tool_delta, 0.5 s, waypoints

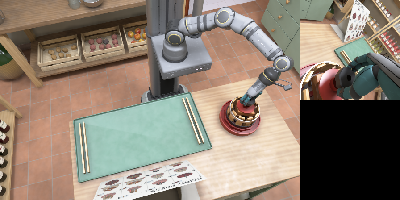R 402 943 554, 0 100 0, -91 0 -42, 41, tips 11 11 104, 20 65 105, 5 65 106. Base. Camera 1128, -5 85 52, 100 5 0

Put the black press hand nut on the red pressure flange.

R501499501500499505502t502499500i499502501m500501500 B500500500
